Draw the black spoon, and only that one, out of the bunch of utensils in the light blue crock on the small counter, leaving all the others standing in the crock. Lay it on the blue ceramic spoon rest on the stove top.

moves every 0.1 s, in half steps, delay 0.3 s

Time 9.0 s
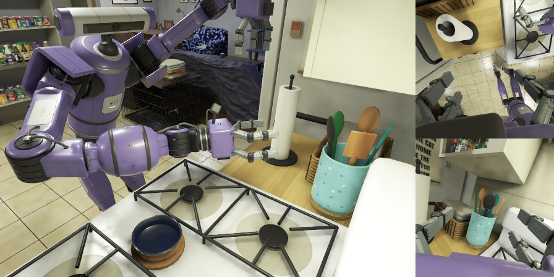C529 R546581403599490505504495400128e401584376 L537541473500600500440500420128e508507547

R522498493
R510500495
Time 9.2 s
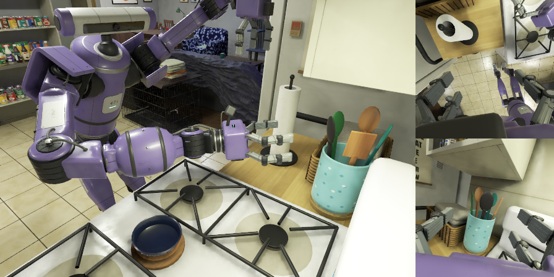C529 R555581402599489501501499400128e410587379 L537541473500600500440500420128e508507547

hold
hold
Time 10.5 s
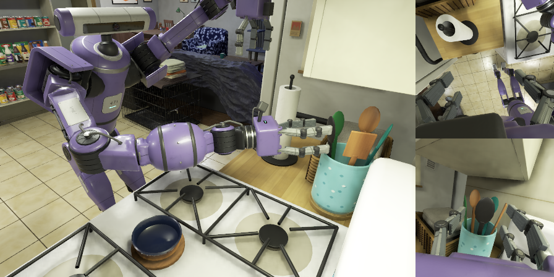C529 R575577401599488499499500400088e429587389 L537541473500600500440500420128e508507547

R506498500500500500460
R501500498500500500460
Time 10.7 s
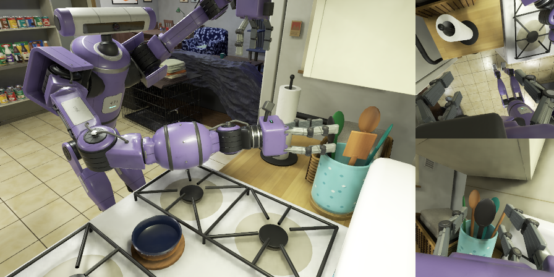C529 R578577401599488499499500400080e433588392 L537541473500600500440500420128e508507547

R500500500502500501490
R500500500502500501490
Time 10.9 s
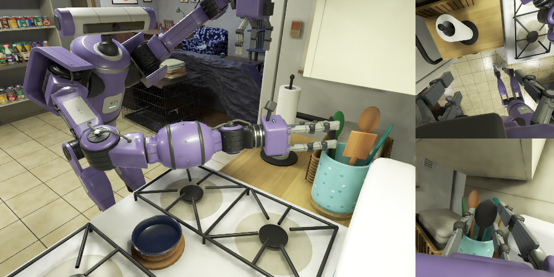C529 R579577401599488499499500400046e434587393 L537541473500600500440500420128e508507547

R500500500500500500490
R500500500498500499490
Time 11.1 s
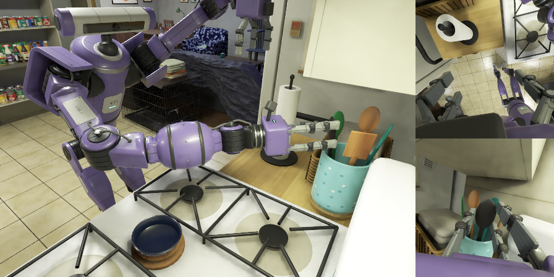C529 R579577401599488499499500400042e434588393 L537540473500600500440500420128e508507547

hold
hold
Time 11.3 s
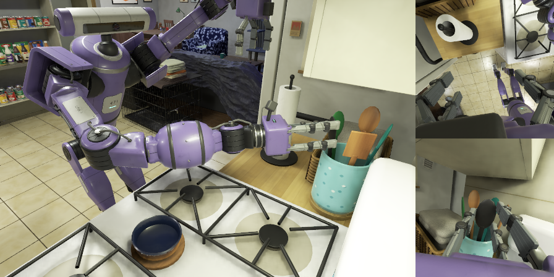C529 R580577401599488499499501400041e434587393 L537541473500600500440500420128e508507547

hold
hold
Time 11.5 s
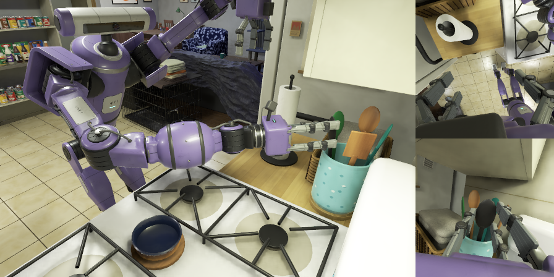C529 R580577401599488499499500400042e434587393 L537541473500600500440500420128e508507547

R496490492505502498500
R493478485509504493500
R489466477514506486500
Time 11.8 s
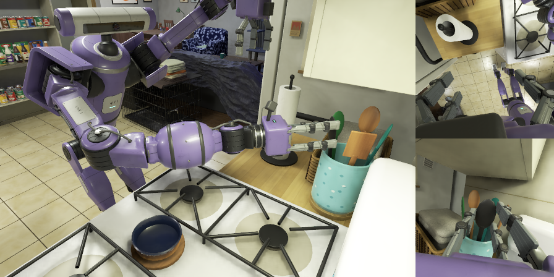C529 R580577401599488499499500400041e434587393 L537541473500600500440500420128e508507547

R487458472519508481500
R482454466524512481500
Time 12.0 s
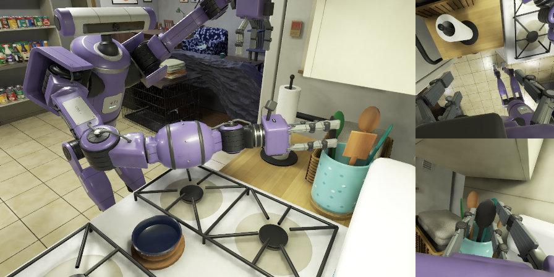C529 R579575400599487498498503400041e434588393 L537541473500600500440500420128e508507547

R479452465528512482500
R471450462529512483500
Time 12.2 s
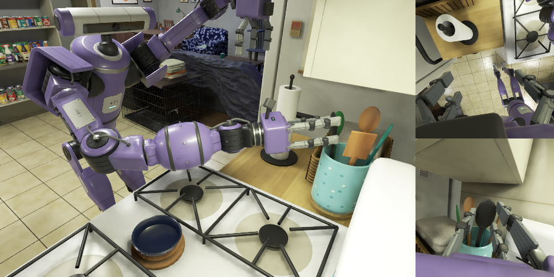C529 R578571397598481494496509401041e434591394 L537541473500600500440500420128e508507547

R463450459528512487500
R460446456526512492500
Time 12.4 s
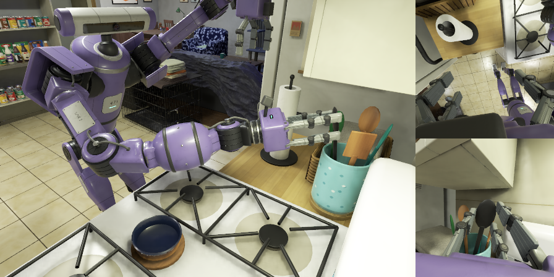C529 R576566393596475488492519402041e433594395 L537541473500600500440500420128e508507547

R463444455524510498500
R472436460520506503500
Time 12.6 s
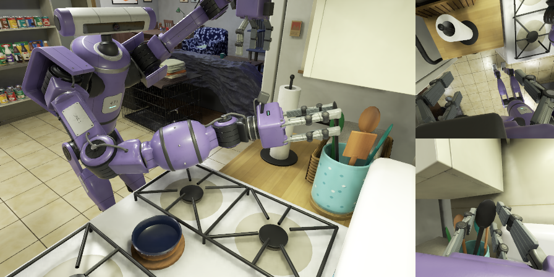C529 R572561389594472480490531405041e432596395 L537541473500600500440500420128e508507547

R480430461519506507500
R482428462516506516500
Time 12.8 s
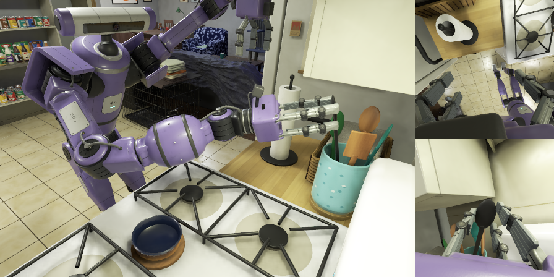C529 R567555384592472473486540410041e430594392 L537541473500600500440500420128e508507547

R477438462510504525500
R463462466508500531500
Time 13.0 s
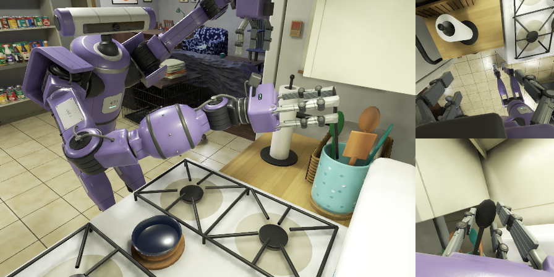C529 R565547379592475469484547413041e428588388 L537541473500600500440500420128e508507547

R453488471506498536500
R450502474504496537500
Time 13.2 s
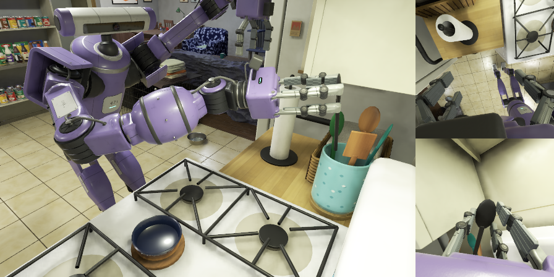C529 R563539375593484466479550416041e426577385 L537541473500600500440500420128e508507547

R451508476504496536500
R450514478506496536500
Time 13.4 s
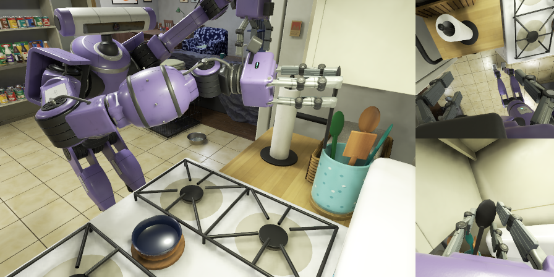C529 R559537372594492466474550417041e421564382 L537541473500600500440500420128e508507547

R450518478506494536500
R452522481506494536500
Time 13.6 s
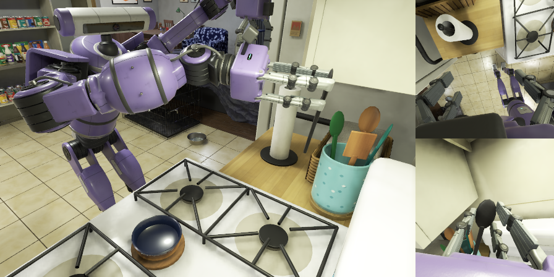C529 R552537369594509467467546418041e415554379 L537541473500600500440500420128e508507547

R452528481506496536500
R450532480506496536500
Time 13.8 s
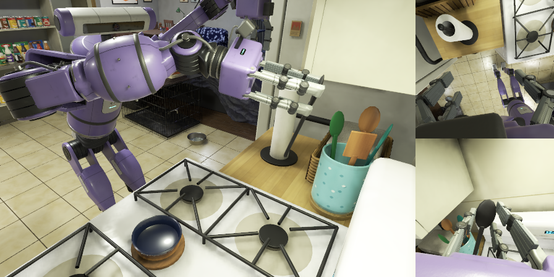C529 R548538367593520468463544418041e409547378 L537541473500600500440500420128e508507547

R449538482509494535500
R449540482509494535500
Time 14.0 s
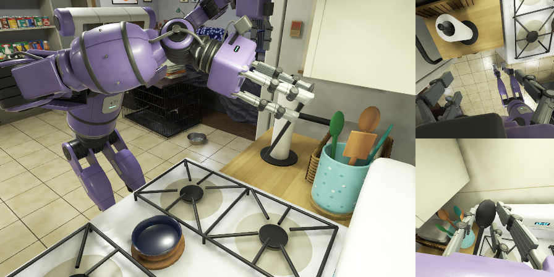C529 R541542364589536472458539418041e406542378 L536540473500600500440500420128e508507547

R448546484506496536500
R444550484506496536500
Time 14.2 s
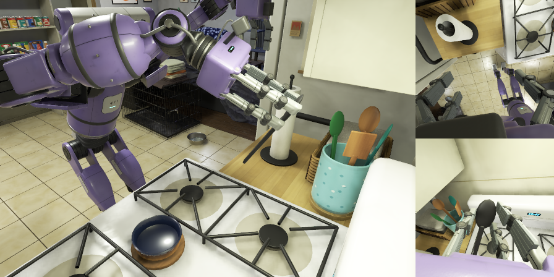C529 R535545362584549474454535418041e403540378 L537541473500600500440500420128e508507547

R442556484507496534500
R440560485509498535500
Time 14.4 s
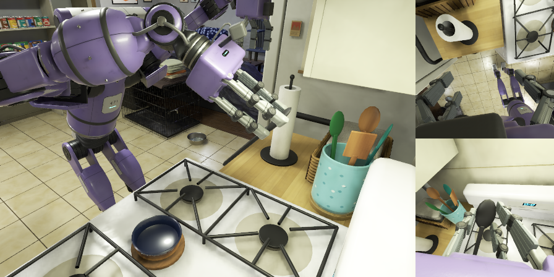C529 R529550360577560478452532418041e402539378 L537541473500600500440500420128e508507547

R438564484508498537500e500498500
R438568484508496537500e500500500
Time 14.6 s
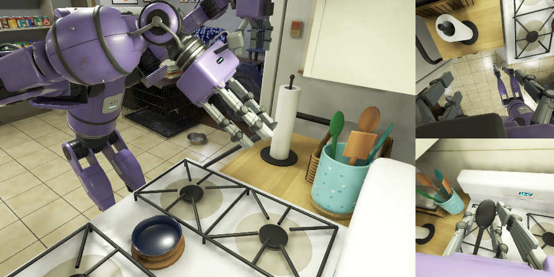C529 R523556358569570481449527418041e401538378 L537541473500600500440500420128e508507547

R437570486509498535500e499508497
R433574487509500535500e499512496
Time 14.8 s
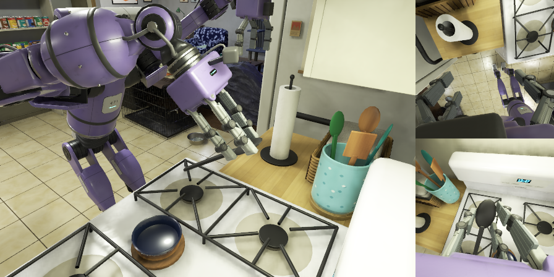C529 R518561357561577483448524418041e400539378 L537541473500600500440500420128e508507547

R431578486508498537500e503510497
R433580487508498537500
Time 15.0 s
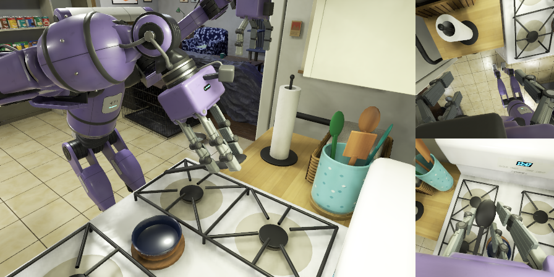C529 R509570355548587488446518418041e400539378 L537541473500600500440500420128e508507547

R436580488509500535500
R441582488508502532500
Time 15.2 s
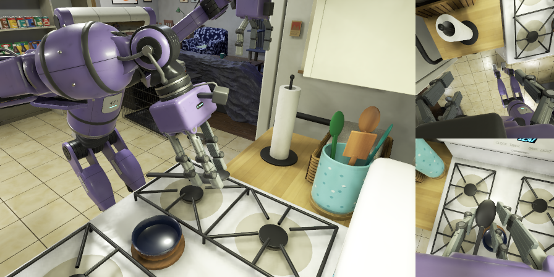C529 R503576354539592490444515418041e399540377 L537540473500600500440500420128e508507547

R449580488508502531500
R463574491507502524500
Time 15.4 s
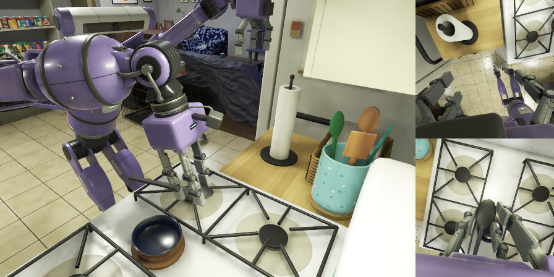C529 R494587352523597494443508418041e399541377 L537540473500600500440500420128e508507547

R477562492505502517500
R489544496503502510500e511514500
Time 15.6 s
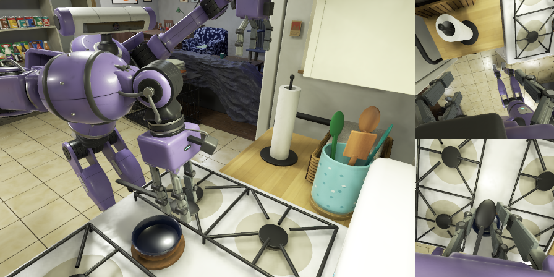C529 R489594351514599497442505419041e400544376 L537541473500600500440500420128e508507547

R496530499501502504500e507506498
R500514500e502502501
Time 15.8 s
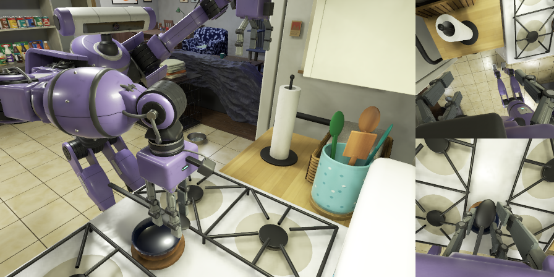C529 R484604350503600500441502419041e401548376 L537541473500600500440500420128e508507547

R500506500
R500500500
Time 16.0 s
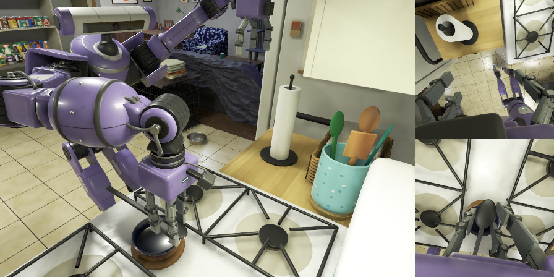C529 R483609350500600501440501420041e403550376 L537540473500600500440500420128e508507547

hold
hold
